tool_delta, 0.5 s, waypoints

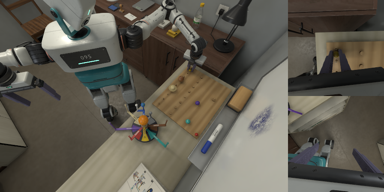R -494 511 262, 0 100 0, -98 0 -19, 128. L 305 756 616, 12 98 16, 81 0 -58, 21. Base. Camera 785, -4 88 47, 100 5 0

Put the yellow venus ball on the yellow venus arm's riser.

R500500500 L362523391500500500480 B500500500
